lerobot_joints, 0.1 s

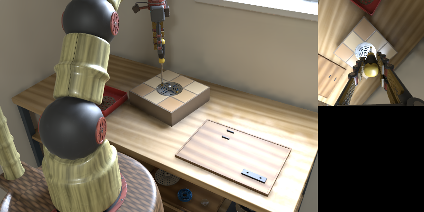R joints -23 45 12 58 -2 64 76, 742 289 254, 1 -3 -100, 79 62 -1, 31. Torso joints 323. Base. Camera -290 -450 849, 66 48 -57, 57 -82 -3
{"j1.pos": -22.8, "j2.pos": 45.4, "j3.pos": 12.3, "j4.pos": 57.8, "j5.pos": -2.1, "j6.pos": 64.4, "j7.pos": 75.7, "grip.pos": 23, "t1.pos": 322.8, "forward.pos": 0.0, "left.pos": 0.0, "turn_left.pos": 0.0}

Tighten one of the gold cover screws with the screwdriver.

{"j1.pos": -22.7, "j2.pos": 45.1, "j3.pos": 12.3, "j4.pos": 57.9, "j5.pos": -2.1, "j6.pos": 64.5, "j7.pos": 73.2, "grip.pos": 16, "t1.pos": 322.7, "forward.pos": 0.0, "left.pos": 0.0, "turn_left.pos": 0.0}
